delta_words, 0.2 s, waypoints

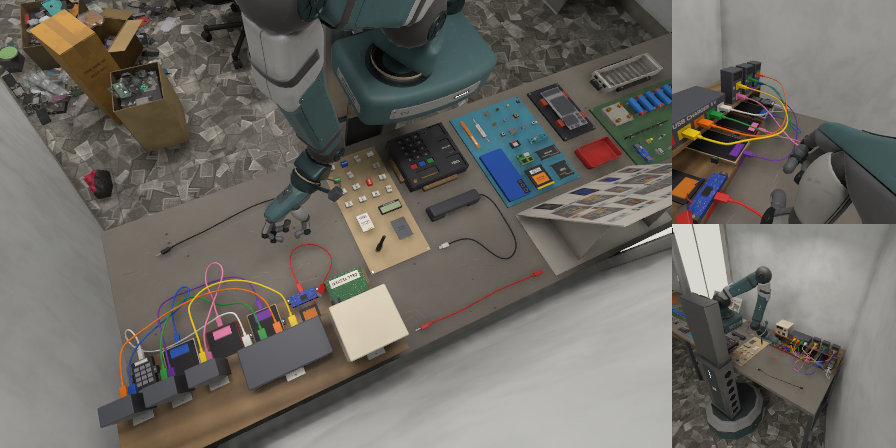R -82 745 261, 13 87 -47, -96 0 -27, 13, tips 17 27 107, 17 66 108, 6 43 74. Base. Camera 1690, 3 93 38, 100 -3 0

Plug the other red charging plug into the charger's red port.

R left 1 down 3 away 7 tipaway 1 cw 1 close 1t500500500i500500500m500500500 B500500500
